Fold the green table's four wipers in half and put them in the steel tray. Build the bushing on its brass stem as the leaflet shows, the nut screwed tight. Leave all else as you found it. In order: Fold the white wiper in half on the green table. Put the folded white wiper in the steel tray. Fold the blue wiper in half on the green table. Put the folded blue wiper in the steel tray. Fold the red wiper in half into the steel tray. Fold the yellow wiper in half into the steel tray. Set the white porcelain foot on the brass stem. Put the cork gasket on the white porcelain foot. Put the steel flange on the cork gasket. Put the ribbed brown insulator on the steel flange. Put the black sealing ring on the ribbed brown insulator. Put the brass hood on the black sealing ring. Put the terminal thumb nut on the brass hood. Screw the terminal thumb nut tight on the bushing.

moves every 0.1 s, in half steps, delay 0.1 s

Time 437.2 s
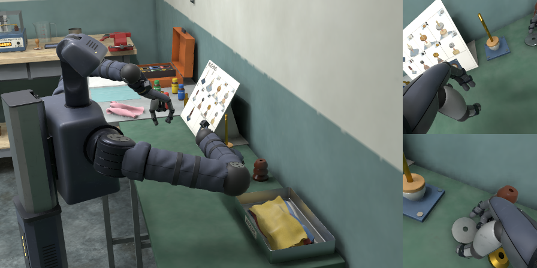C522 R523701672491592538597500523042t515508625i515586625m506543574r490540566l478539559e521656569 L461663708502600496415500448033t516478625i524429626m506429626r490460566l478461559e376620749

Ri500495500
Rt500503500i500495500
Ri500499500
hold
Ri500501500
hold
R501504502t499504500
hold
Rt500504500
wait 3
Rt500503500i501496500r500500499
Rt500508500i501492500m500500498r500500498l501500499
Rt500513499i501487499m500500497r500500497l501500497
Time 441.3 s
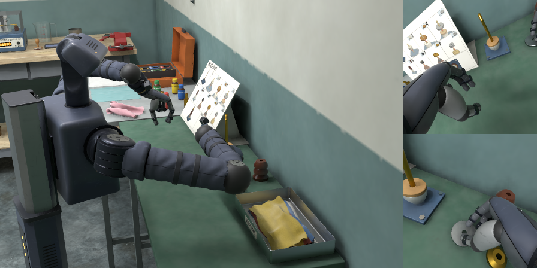C522 R523698673491592538597500523005t515531624i516560626m506543574r490540566l479539560e521655569 L461663708502600496415500448033t516478625i524429626m506429626r490460566l478461559e376620749

Rt500504500i500495500
Rt500504500i500495500
Rt500504500i501495500
Rt500498500i500501500
R500498500497498500500t500488500i499515499
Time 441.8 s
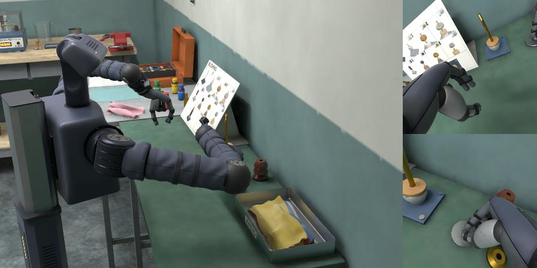C522 R523698673491592538597500523000t515537624i516553626m506543574r490540566l479539560e521655569 L461663708502600496415500448033t516478625i524429626m506429626r490460566l478461559e376620749

R500496500494494499500t500480500i499523499
R500496503492490499500t500475500i499530499
R500494503488486497500t499479500i499524499
R500494503487484495500t500487500
R500494503487484495500
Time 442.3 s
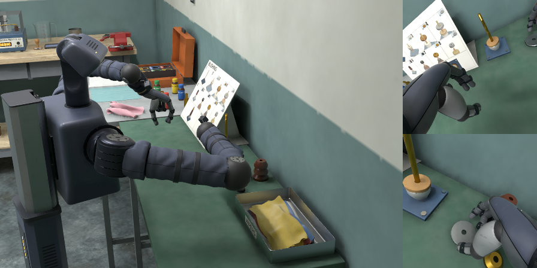C522 R522697673490595530595500532040t515510625i515585625m506543574r490540566l479539560e521653571 L461663708502600496415500448033t516478625i524429626m506429626r490460566l478461559e376620749

R500494503484482494500i500501500
R498496504484482494500t500499500
R498498504485482493500
R500500503486482490500
R498500501486482490500
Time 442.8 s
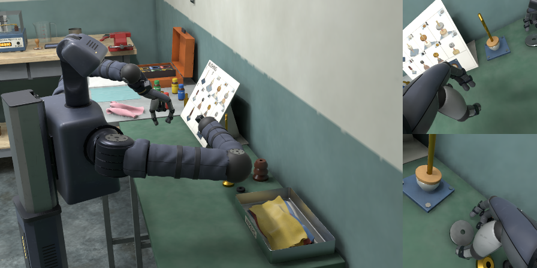C522 R522696673492599515588500547045t515506625i515588625m506543574r490540566l479539560e522648574 L461663708502600496415500448033t516478625i524429626m506429626r490460566l478461559e376620749

R498500504487482492500
R500502503487484492500
R498502501487486492500
R498502501491488494500
R498502501494492495500e500490507
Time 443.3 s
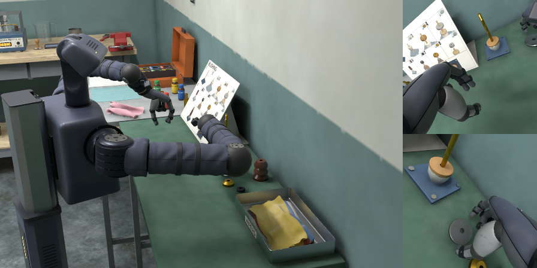C522 R522696673498600502580500560045t515506625i515588625m506543574r490540566l479539560e522646578 L461663708502600496415500448033t516478625i524429626m506429626r490460566l478461559e376620749

R500500500498496497500
hold
R500500500
hold
Rt500502500i500498500
R500502500t500503500i500495500m500500499r500500499l500500499
R500506500t500501500i500499500m500501500r499500500
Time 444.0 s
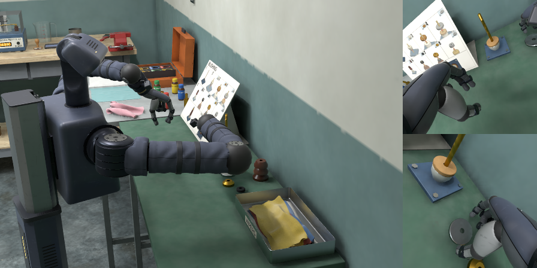C522 R522697673500600500579500562044t515506625i515587625m506543574r490540566l479539560e522644579 L461664708502600496415500448033t516478625i524429626m506429626r490460566l478461559e376620749

R499510498t500503500i500496500r500500499
R499512498t500500499i500502500r500500501
R500512500498498501500t500500499
R500510500t500499500m500499500l500500501
R500510500500500500500
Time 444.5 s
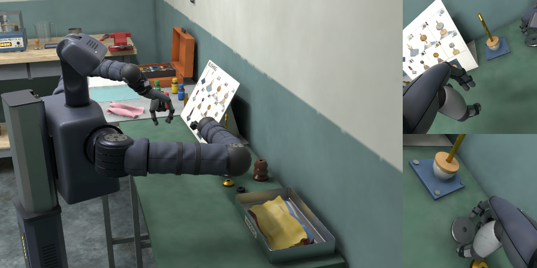C522 R522699673500600500578501562042t515508624i515586625m506544574r490540566l479539559e522646579 L461663708502600496415500448033t516478625i524429626m506429626r490460566l478461559e376620749

R499508498
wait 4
R500502500
hold
R500504500
hold
hold
Rt500505500i500495500
